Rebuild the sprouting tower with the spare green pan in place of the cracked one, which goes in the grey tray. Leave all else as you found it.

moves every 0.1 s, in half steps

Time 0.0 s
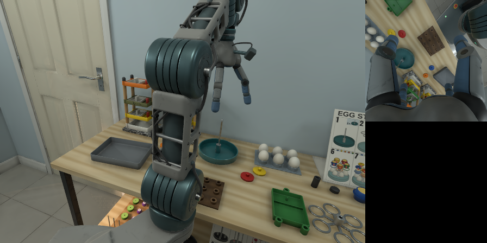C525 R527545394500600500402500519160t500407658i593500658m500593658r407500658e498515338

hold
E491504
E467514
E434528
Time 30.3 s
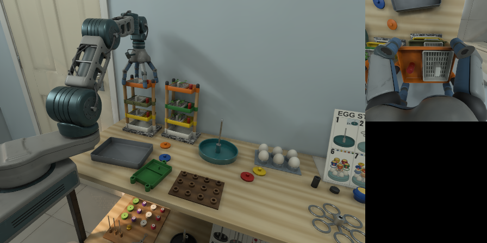C525 R449561502500600501458499591150t500415658i585500659m500584659r415500659e431506433

Rt500509499m500493498r507500498
Rt500504499i498500499m500498499
Rt500503502i493500503m500492503r508500503
Rt500510503i482500504m500481504r518500504
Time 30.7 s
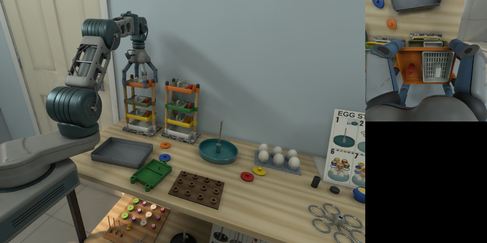C525 R448562503500600501458499591145t500418658i582500658m500582658r418500658e431506433

Rt500516503i473500504m500473504r526500504
Rm500475503
Re508506498
R500492500r524500503
R500482500
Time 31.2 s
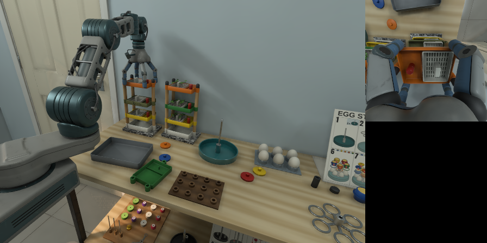C525 R448561503500600501458499591141t500420658i580500659m500580659r419500658e431506433

R499472497
R499468490
R500470471
R499478450
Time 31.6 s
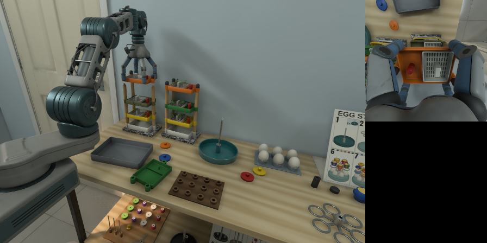C525 R448555500500600501458499591141t500420658i580500659m500580659r419500658e431504431

R501492432
R506504421
R512512419
R516516420
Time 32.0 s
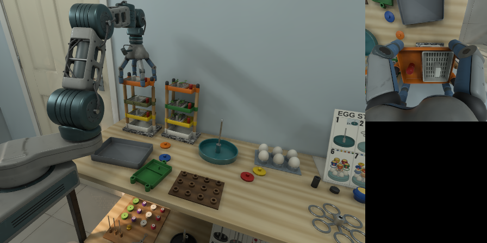C525 R450556484500600501458499591141t500420658i580500659m500580659r419500658e432496413

R520520422
R525524425
R531526427
R534528429
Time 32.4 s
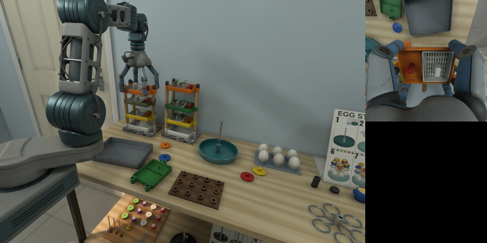C525 R455561468500600501458499591141t500420658i580500659m500580659r419500658e434492398

R536530430
R536530433
R540530435
R541532436
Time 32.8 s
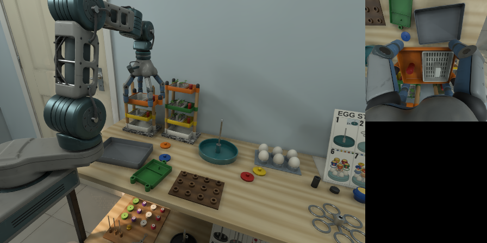C525 R463568453500600501458499591141t500420658i580500659m500580659r419500658e436491386

R543534437
R543532437498502499500
R545534438
R545536438
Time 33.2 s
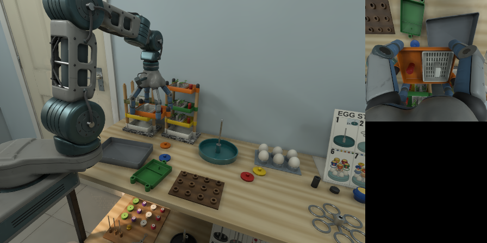C525 R473576439500600501459499591141t500420658i580500659m500580659r419500658e438491379

R546536440
R545536441
R546536444
R548536445
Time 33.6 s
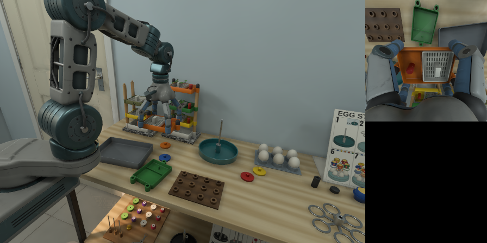C525 R483584427500600501459500591141t500420658i580500659m500580659r419500658e441491374

R549538443i476501503r525501503
R549538443
R548538445
R549538446
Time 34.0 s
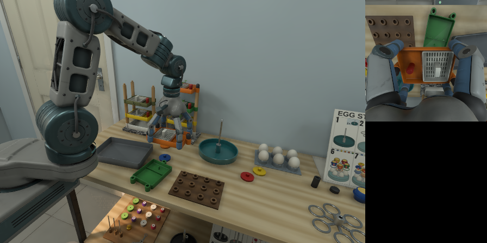C525 R493593414500600501459499591141t500420658i580500659m500580659r419500658e446492372

R549540446
R548540448
R548542448
R549544451
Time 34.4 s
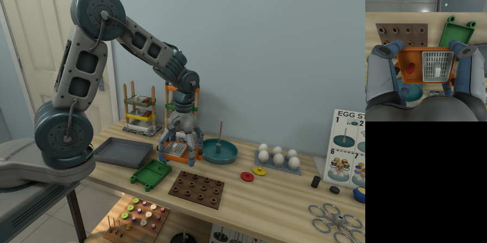C525 R504602403500600501459499591141t500420658i580500659m500580659r419500658e454496370

R549544451498500499500
R548546452i476501502r525501503
R546546456i476501502r525501503
R540546461i476501503r525501503
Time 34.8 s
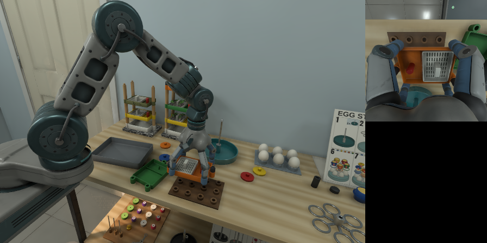C525 R515612393500600500459500591141t500420658i580500659m500580659r419500659e464501369

R530538472i476501503r525501503
R518528483i476501503r525501503
R507514493i476501503r525501503
R501504498i476501503r525501503
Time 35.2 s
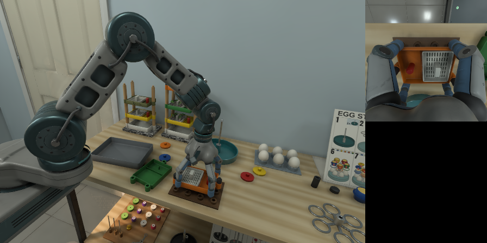C525 R519619388500600500459500591141t500420658i580500659m500580659r419500659e470505368

Ri476501502r525501503
Ri476501502r525501503
Ri476501502r525501503
R500502500i476501503r525502503
R500506500i476502503r525502503
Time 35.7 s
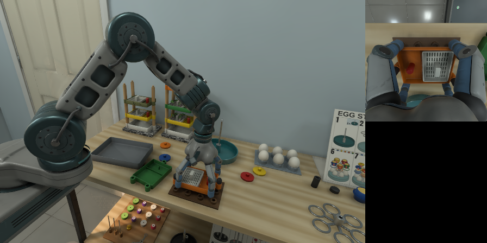C525 R519620388500600500459500591141t500420658i580500659m500580659r419500659e470505368

R500508500i476502503r525502503
R500508500i476502503r525502503
R500506500i476502503r525502503
R500506500i476502503r525502503
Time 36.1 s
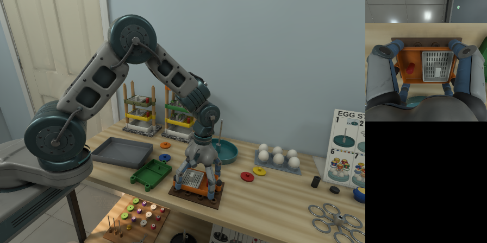C525 R519621388500600500459500591141t500420658i580500659m500580659r419500659e471506369

R500508500i476502502r525502503
R499508502i476502502r525502503
R499504502i476502503r525502503
Ri476502503r525502503
Ri476502503r525502503
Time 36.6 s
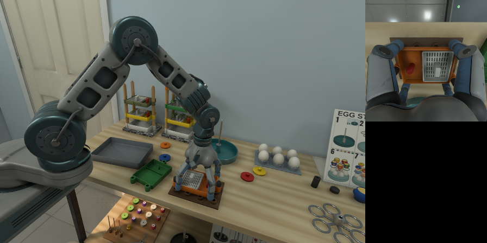C525 R519623388500600500459500591141t500420658i580500659m500580659r419500659e471507369

Ri476502503r525502503
R500502500t500512502i480502503m500479503r521502503
Rt500505501i492501502m500491502r509501502
R500500500t500499500i501500500m500501500r499500500
Rt500497500i503500500m500503500r497500500
R500498500t500496500i504500500m500504500r496500500
R500490500t500492500i507500500m500507500r492500500
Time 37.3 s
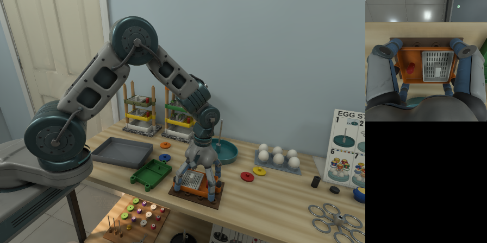C525 R519622388500600500459500591150t500416658i585500658m500585658r415500658e472507369

R498480499t500492499i508500499m500508499r492500499
R498464499t500495499i505500499m500505499r496500499
R500448500r498500499
R497444505m500501500
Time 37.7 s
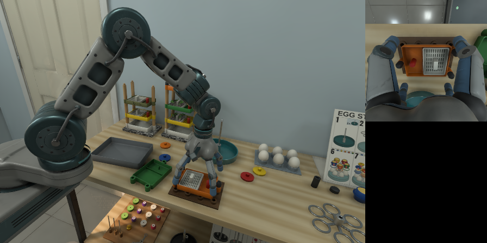C525 R519614388501600500459500591160t500409657i591500658m500591658r409500658e468503368

R488448511i501500500
R472446525
R458442539
R445440552
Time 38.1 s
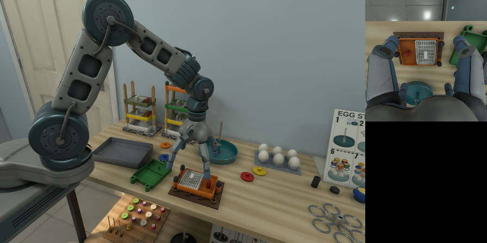C525 R512601395501600500459500591160t500409657i592500658m500591658r409500657e459497367

R437442560
R434446562
R434448565
R433450566
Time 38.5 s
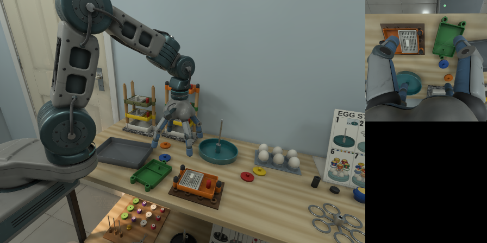C525 R498589408501600500459501591160t500409657i592500658m500591658r409500657e447492369

R434454569e466492504
R433456571
R434456572
R435456574
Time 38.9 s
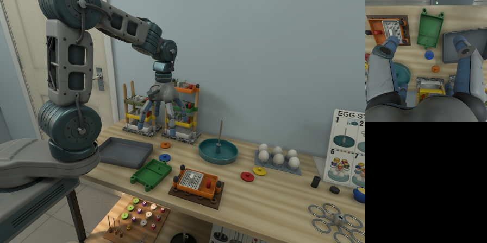C525 R483580424501600500459501591160t500409657i592500658m500591658r409500657e439490371

R437458576
R438460574
R438462577
R439462579
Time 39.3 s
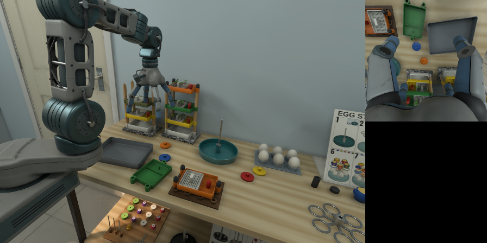C525 R470571440501600500459501591160t500409657i592500658m500591658r409500657e435490377

R440464581
R444466583
R447466585
R450468587
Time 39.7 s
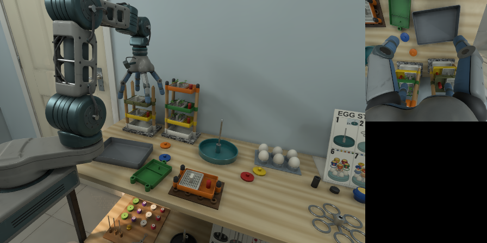C525 R457563458501600500459501591160t500409657i592500658m500591658r409500657e433490389

R452470588
R459472593
R466474597
R475482601
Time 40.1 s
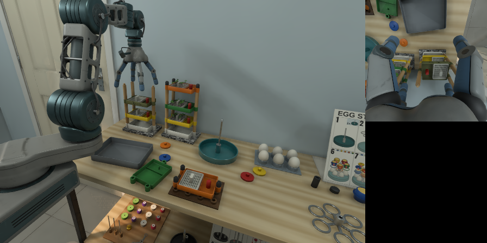C525 R449557478500600499459501591160t500409657i592500658m500591658r409500657e431493406

R483488603
R493496598e501542594
R503504588
R509510563503500499500
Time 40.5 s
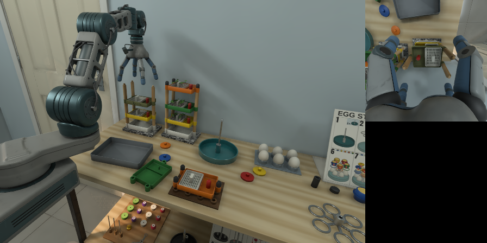C525 R448556498500600499459501591160t500409657i592500658m500591658r409500657e430502428

R506514542
R506510520
hold
hold
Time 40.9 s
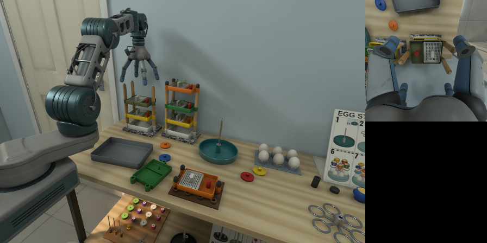C525 R448558502500600500459500591160t500409657i592500658m500591658r409500657e430505434

R500500500
hold
R500514500
R500532500t500502500i497500500m500498500r502500500
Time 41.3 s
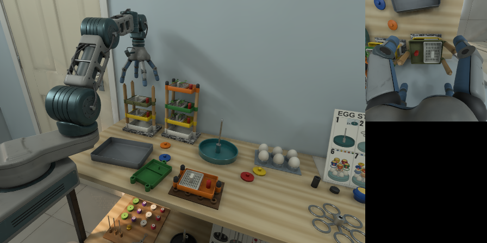C525 R448560502500600500459500591160t500409657i592500658m500591658r409500657e431505433

R501546498t500504502i495500502m500496502r505500502e513512494
R500556500t500501500i498500500m500498500r502500500e514516493
R501558498e509508494
R498560499t500499499e504500498
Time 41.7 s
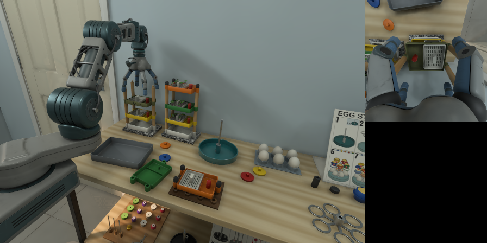C525 R448572502500600500459500591159t500411657i589500658m500589658r412500658e433507432

R499558502
R503558499
R501548498
R498534499t500504500i497500500m500497500r504500500
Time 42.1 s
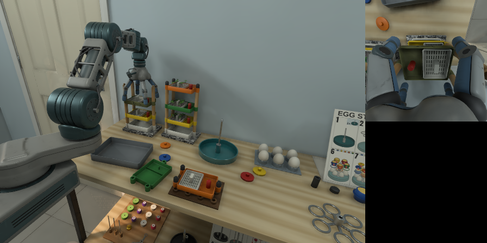C525 R448584502500600500459500591159t500411657i589500658m500589658r411500657e433508432

R500520500t500513500i489500500m500489500r512500500
R502512501i489500500r512500500
Rt500507500i489500499m500490499r510500499
Rt500504502i495500502m500496502r507500502
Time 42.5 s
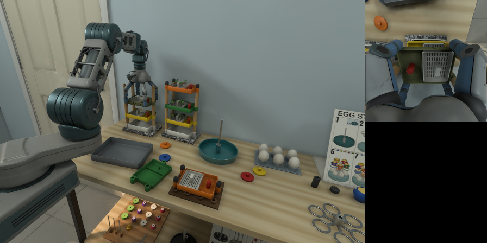C525 R448586502500600500459500591144t500419657i582500657m500582657r418500656e434509432

Rt500511503i486500504m500485504r517500504
Rt500518503i476500504m500475504r527500504
Ri475500503
R500496500i476500503m500476503
R500488500r526500503
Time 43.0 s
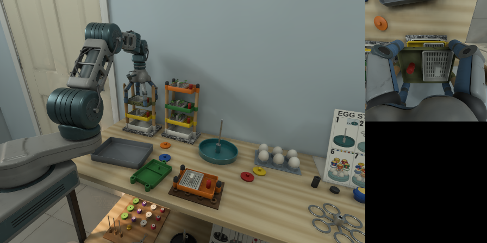C525 R448585502500600500459500591141t500420658i580500658m500580659r420500658e433509432

R500478500
R498472499
R499472494
R500476488500498500500
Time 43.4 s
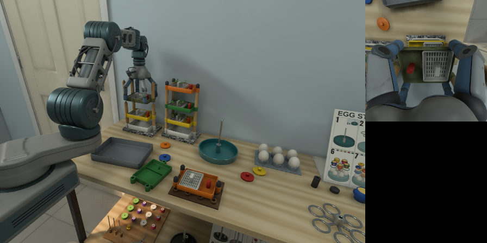C525 R448580502500600500459500591141t500420658i580500658m500580659r420500658e433508431

R502482475
R501486462500498500500
R500492452
R498498448499496502500
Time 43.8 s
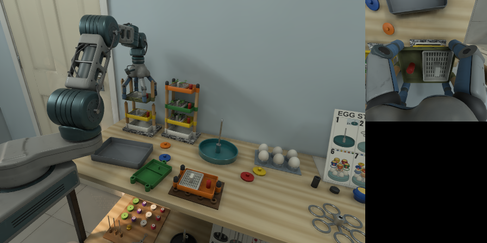C525 R448578495500600501458500591141t500420658i580500658m500580659r420500658e433503424

R497506446
R497510446
R496514447500498500500
R495516449500496500500
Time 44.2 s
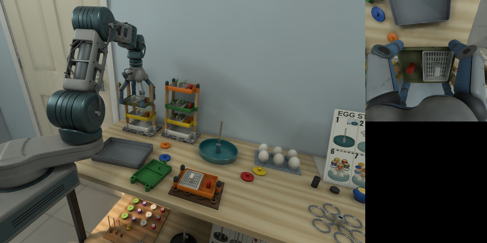C525 R448580483500600501456499590141t500420658i580500658m500580659r420500658e434498414

R492520450
R492522450497498501500
R494524451497498501500
R493524452i477499503m499477503r527499503
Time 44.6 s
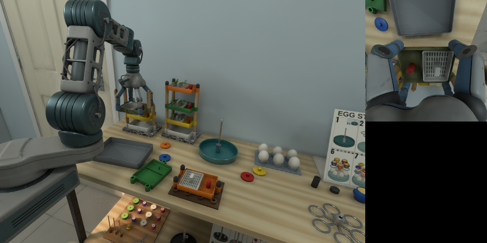C525 R446585472500600500454500589141t500420658i580500658m500580659r420500658e434496405

R492526454500498500500i477499503m499477503r527499503
R492528454500498500500i477499503m499477503r526499503
R491528456499498502500i477499503m498477503r526499503
R491528456499498502500i477499502m498477502r526499502e505500470
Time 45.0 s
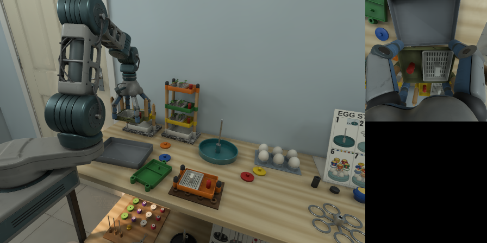C525 R444592462500600500453500588141t500420658i580500659m500580659r420500658e433494399

R491530456500496500500i477499502m498477502r527499502
R491530456i477499502m498477502r527499502
R490532457i477499502m498477502r526499502
R490534457499498502500i477499503m498477503r526499502
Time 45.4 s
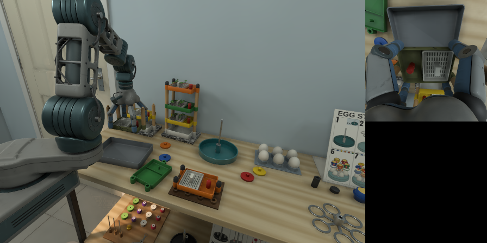C525 R442599453500600500451500587141t500420658i580500658m500580659r420500658e434493393

R491534458i477499503m498477503r526499502
R490534460500498500500i477499503m498477503r526499502
R489534462500498500500i477499502m498477502r526499502
R491536463500496500500i477499502m498477502r526499502
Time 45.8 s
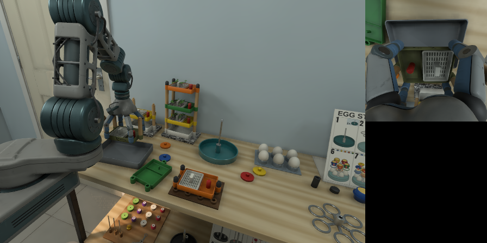C525 R440607444500600500450500586141t500420658i580500659m500580659r420500658e433493391

R493536467i477499502m498477502r526499502
R492532471i477499502m498477502r526499502
R494526480i477499502m498477502r526499502
R496520488i477498503m498477503r526499502
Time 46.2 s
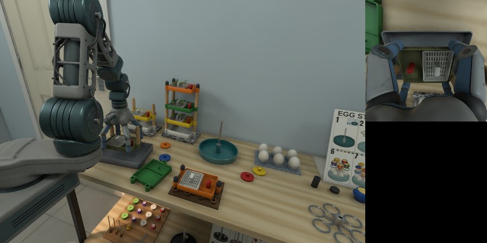C525 R439614438500600500449500586141t500420658i580500658m500580659r420500658e433494391

R497512493i477498503m498477503r526498502
Ri477498503m498477503r526498502
Ri477498502m498477502r526498502
Ri477498502m497477502r526498502
Ri477498502m497477502r526498502
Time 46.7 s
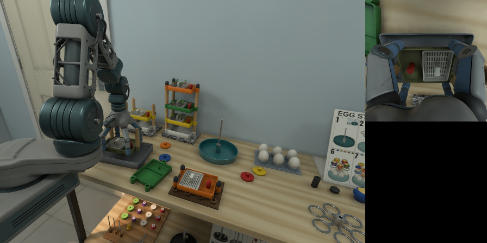C525 R438616437500600500449500586141t500420658i580500658m500580659r420500658e433494392

R502502501i477498502m497477502r526498502
R502506501500498500500i477498503m497477503r526498502
R499510502i477498503m497477503r526498502
R499510502i477498502m497477502r526498502
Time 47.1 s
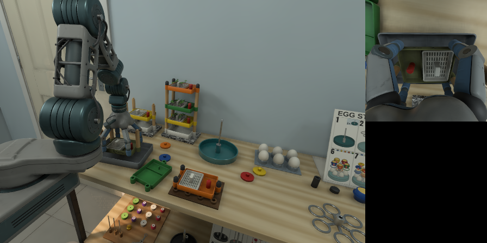C525 R438617437500600500448500585141t500420658i580500659m500580659r420500658e434495393

R500508500i477498502m497477502r526498502
R500508500i477498502m497477502r526498502
R500510500i477498502m497477502r526498502
R500510500i477498503m497477503r526498502
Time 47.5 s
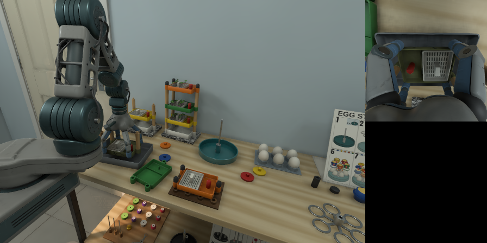C525 R438620437500600500448500585141t500420658i580500658m500580659r420500658e434496395

R500510500t499517502i477498503m497477503r526498502
R500510500t499517502i477498503m497477503r526498502
R500510500t499517502i477498502m497477502r526498502
R500508500t499517502i477498502m497477502r526498502
